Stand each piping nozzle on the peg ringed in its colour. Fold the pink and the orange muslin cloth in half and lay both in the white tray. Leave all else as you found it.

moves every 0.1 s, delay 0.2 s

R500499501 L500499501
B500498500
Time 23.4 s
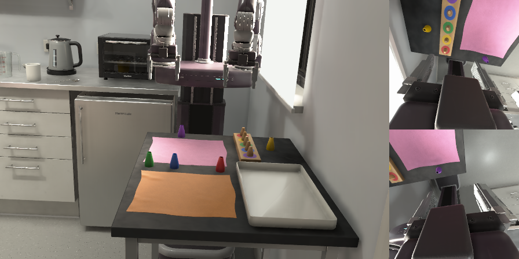C518 R468572627500600500400500500094e465465674 L542572604500600500400500500094e551470656

B500492501
B500484502
B500475503
B501467504
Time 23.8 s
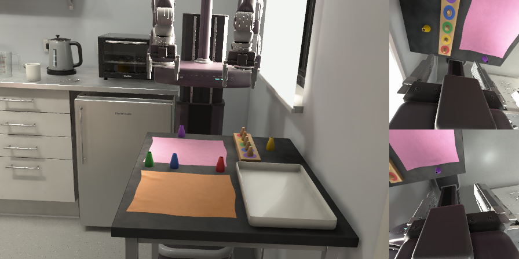C518 R467572626499600500400499500094e463465674 L541572604500600500400500500094e550470656

B501460506
B501454506
B501448507
B501444507
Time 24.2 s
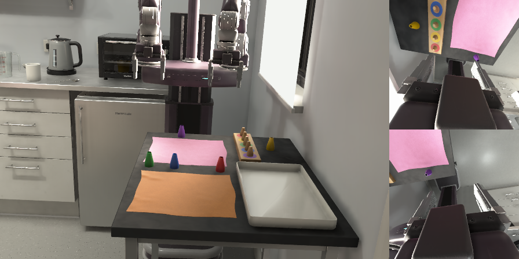C518 R452572626499600500400499499094e450465674 L526572604500600500400500498094e536470656

B501439508
B501435509
B501433509
B501431509
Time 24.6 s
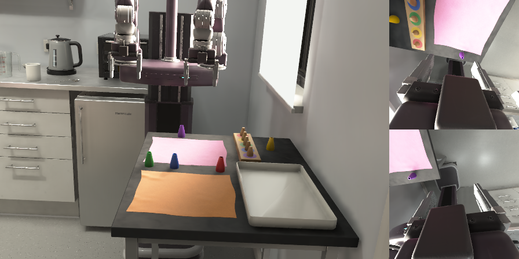C518 R428572624499600500400499496094e425465672 L502572604500600500400500496094e513470656

B501431509
B501431509
B501433508
B501436508
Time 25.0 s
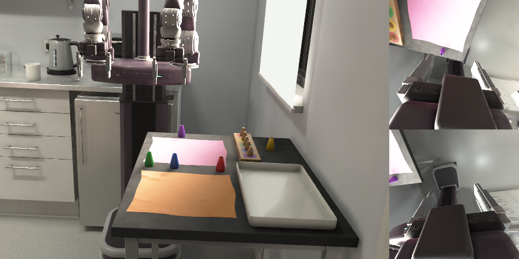C518 R399572621500600500400500493094e396465669 L474572603501600500400501493094e484470656

B502440508
B501443508
B501448507
B501454506
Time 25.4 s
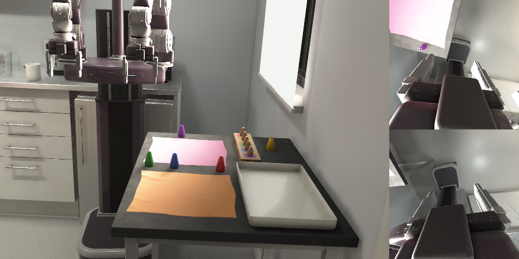C518 R373572617500600500400500491094e368465665 L448572602501600500400501490094e456470655

B501460505
B500467504
B500476503
B500484502
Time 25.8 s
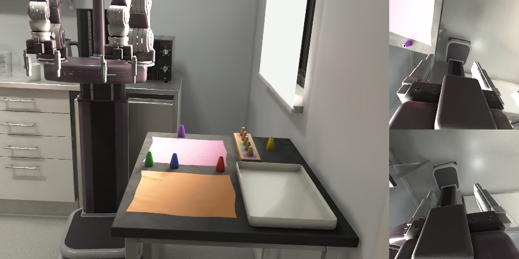C518 R355572614500600500401500489094e348465662 L430572600501600500401501489094e436470653

B500492501
B502497503
B506496508
B511492517
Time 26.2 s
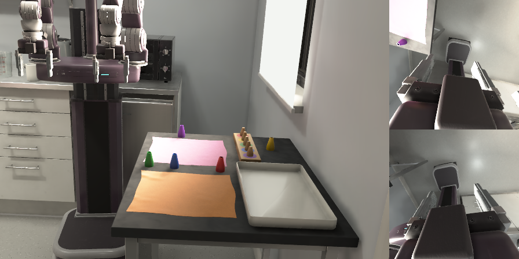C518 R349572614500600500401500489094e341465661 L425572600501600500401501488094e429470653

B516487525
B522483534
B528479541
B533476548
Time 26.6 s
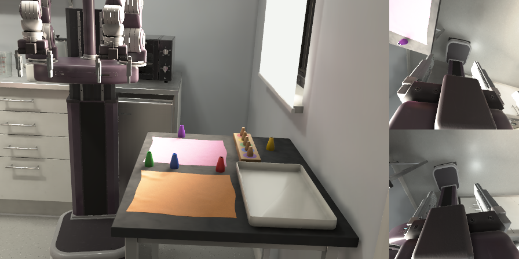C518 R352572606499600500402499483094e339465654 L428572597500600500402500482094e428470650

B537473555
B541470561
B545468567
B548466571
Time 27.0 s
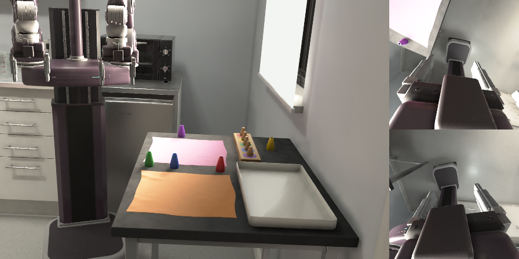C518 R357572585499600500405500467094e337465632 L433572588500600500406500467094e426470642

B551464574
B553463578
B554462580
B555461581
